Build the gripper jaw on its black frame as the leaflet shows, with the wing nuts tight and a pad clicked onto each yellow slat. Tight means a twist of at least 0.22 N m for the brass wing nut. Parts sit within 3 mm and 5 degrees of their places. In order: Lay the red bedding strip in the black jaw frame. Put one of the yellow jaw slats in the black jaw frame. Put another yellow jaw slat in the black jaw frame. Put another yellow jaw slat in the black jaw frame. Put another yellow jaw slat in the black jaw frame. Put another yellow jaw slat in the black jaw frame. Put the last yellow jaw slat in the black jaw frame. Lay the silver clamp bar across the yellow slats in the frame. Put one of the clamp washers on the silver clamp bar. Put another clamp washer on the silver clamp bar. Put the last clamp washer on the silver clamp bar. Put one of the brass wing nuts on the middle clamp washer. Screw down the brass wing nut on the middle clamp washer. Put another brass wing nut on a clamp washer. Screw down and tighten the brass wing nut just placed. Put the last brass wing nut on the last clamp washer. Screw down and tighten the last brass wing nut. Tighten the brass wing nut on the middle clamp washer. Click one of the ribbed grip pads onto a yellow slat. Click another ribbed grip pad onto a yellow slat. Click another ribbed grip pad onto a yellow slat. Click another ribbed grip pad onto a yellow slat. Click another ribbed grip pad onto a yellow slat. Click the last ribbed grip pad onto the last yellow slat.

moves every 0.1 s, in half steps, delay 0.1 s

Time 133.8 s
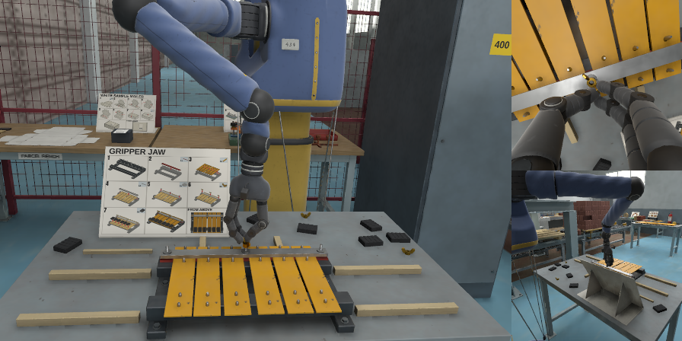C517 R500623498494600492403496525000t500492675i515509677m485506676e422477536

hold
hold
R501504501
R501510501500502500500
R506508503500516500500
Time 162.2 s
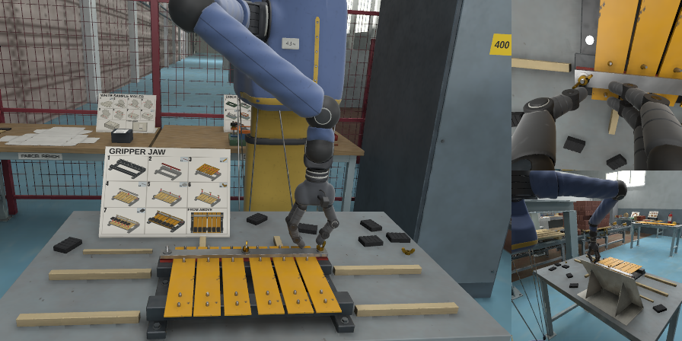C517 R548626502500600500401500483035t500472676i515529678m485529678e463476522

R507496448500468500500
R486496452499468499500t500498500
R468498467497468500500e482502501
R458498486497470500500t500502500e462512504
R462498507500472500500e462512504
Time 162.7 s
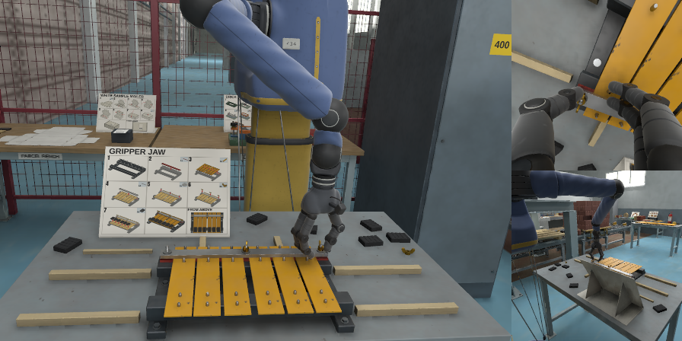C517 R549626490500600500411500454042t500465677i515529678m485529678e468474521

R473496521500474500500t500504500e476498504
R487498530499478501500t500504500
R498498533500480500500
R507500530501484501500
R507500524501488501500t500496501
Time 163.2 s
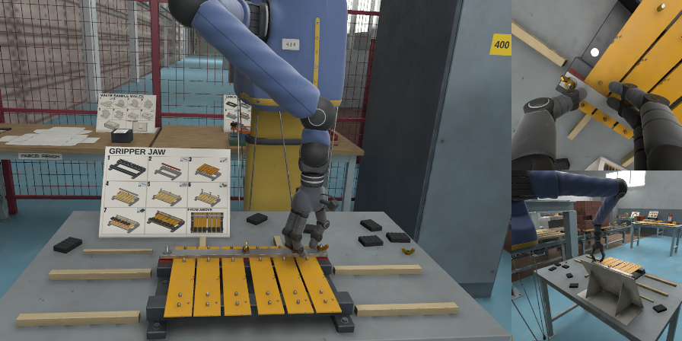C517 R543625493501600499424500435033t500474676i515529678m485529678e461472522

R497502531t500493501
R490502538500496500500t500491502e473520504
R514500543t500489502e483540503
R546498533t500501501i500496500m500495500
R568498506t500504499i500498500m500497499
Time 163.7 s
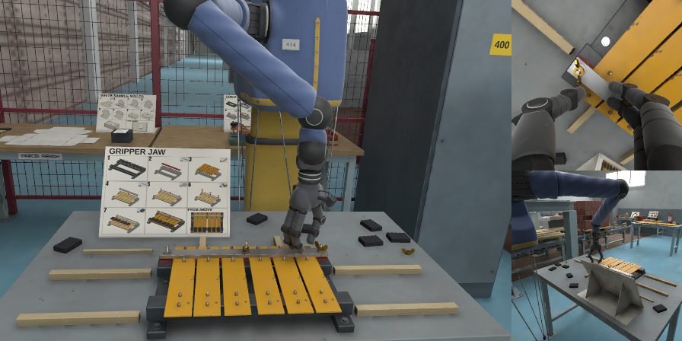C517 R543626500501600500428500431039t500468677i515529678m485530678e458475523

R567498482t500512497i500494498m500493498
R544496482t500502500i500499500m500498500
Rt500507498i500494499m500494499
Rt500498501i500500501m500501501
Rt500504500i500498500m500497500
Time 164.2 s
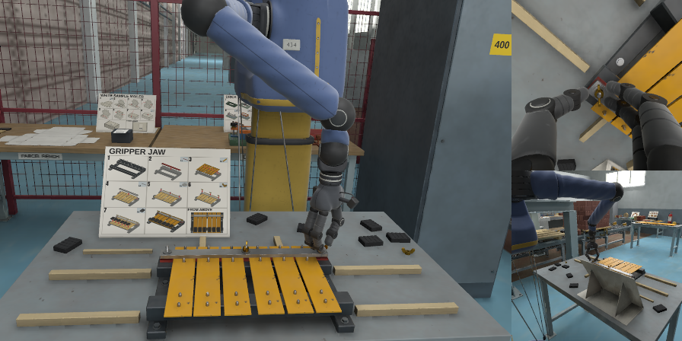C517 R556626498500600500428500431026t500475676i515525677m485523677e469478521

Rt500497502i500502501m500502501
Rt500498501
R506498500
hold
Rm500501500
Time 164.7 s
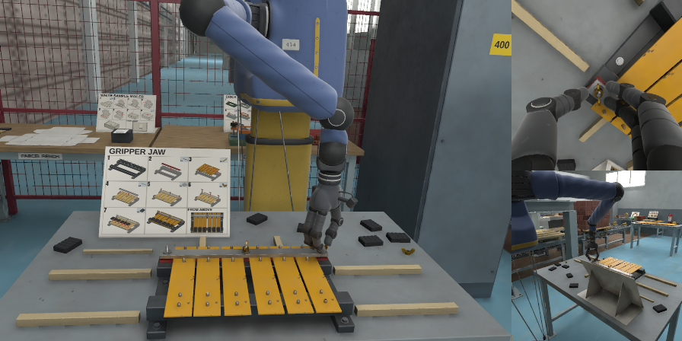C517 R555626498501600500428500431027t500475677i515524678m485524678e469478521

hold
hold
R503498503
R503500503499492501500t500505500i500495500m500495500
R500502503499480501500
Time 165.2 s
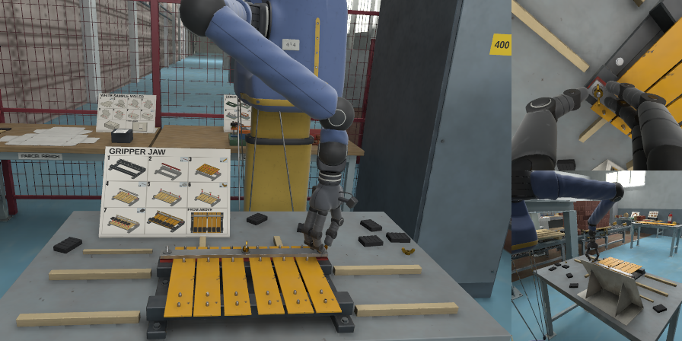C517 R555626498501600500428500431028t500474677i515525678m485524678e469478521

R500502503500478500500t500505500i500495500m500495500
Rt500505500i500495500m500495500
R500498503500496500500t500505500i500495500m500495500
Rt500505500i500495500m500495500
Rt500505500i500495500m500495500
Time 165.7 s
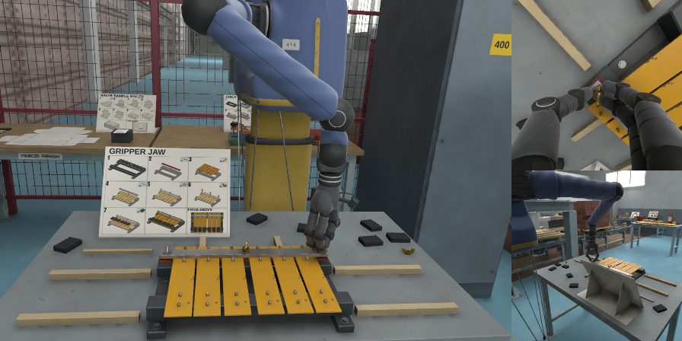C517 R555627498500600500437500422013t500482677i515517678m485517678e470477521

Rt500502500i500495500m500495500
Rt500500499i500495500m500499500
Rt500512495i500492496m500491496
R503498503t500523489i500484492m500483492
Rt500531483i500477488m500476488
Rt500529484
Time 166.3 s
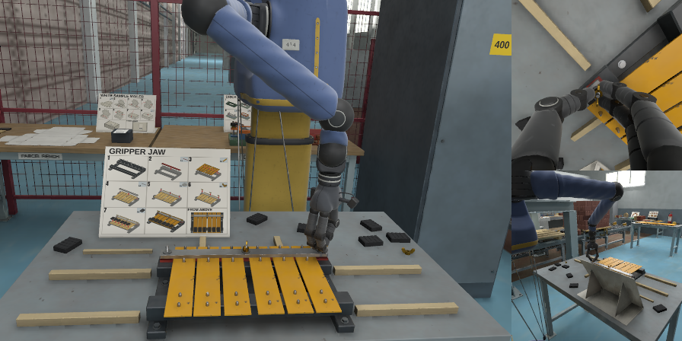C517 R555627498500600500437500422004t500486676i515513678m485513678e470477521

R501498501500522500500t500525487i500476488m500475488
R500500500500562500500t500521489
R500500500499592501500m500474487
R499502501499602501500i500481490m500472486
R500502503500602500500
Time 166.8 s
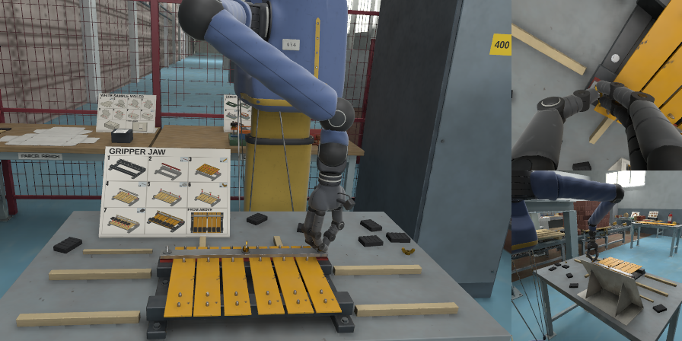C517 R555626498500600499412500453000t500492674i515508676m485515679e467481522

R500502503501604501500i500483491m500470485e482542507
R499502504501604501500
R499502504499604501500
R500502506499604501500
R500502506501604501500
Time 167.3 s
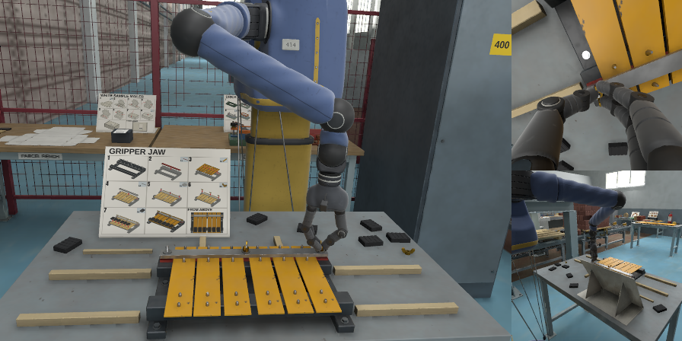C517 R555626497500600500410500543000t500491674i515508676m485516679e462492523

R500502506501606501500i500484492m500469484e493536507
R501502507499606501500
R501502507499604501500
R501502507500604500500i500485492m500467483
R503502506500592500500
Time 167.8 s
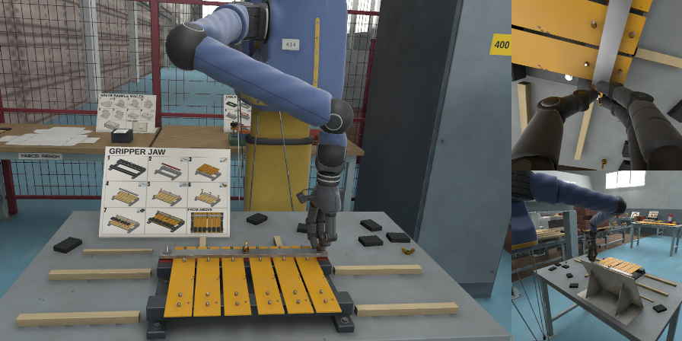C517 R554626497499600500483500598000t500491674i515507676m485517679e458501526

R503502506500568500500i500489494m500469485e500516503
R503504503500542500500i500493496e504498499
Ri500496498m500458480
Rm500457479
R497504503500506500500
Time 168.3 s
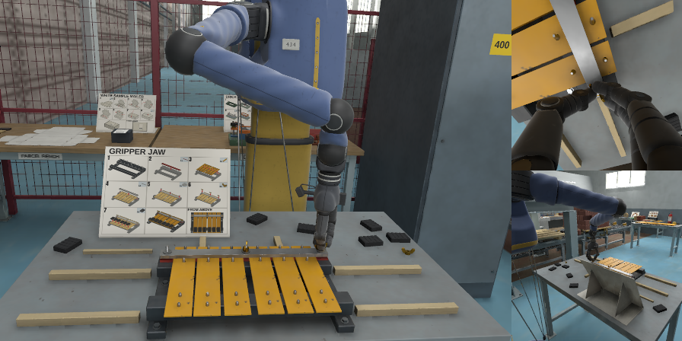C517 R555626498500600500531500595001t500489675i515501673m485524680e458503526

Ri500498500m500457478
hold
R496506504499506501500
R496506504499512501500
R494506503501516501500i500500501m500457478
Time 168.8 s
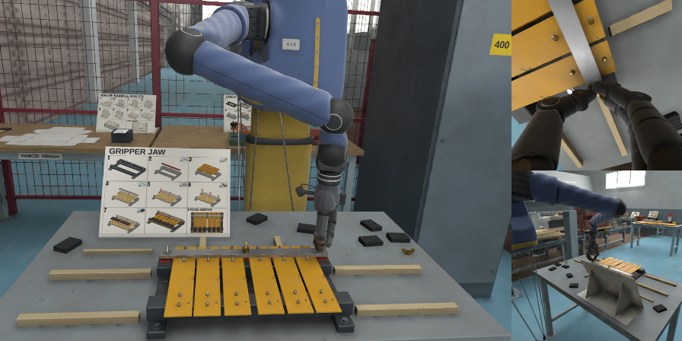C517 R555626498500600500533500594001t500489675i515501673m485523680e458503526

R494506503501516501500
R493506504499514501500
hold
Ri500502502
hold
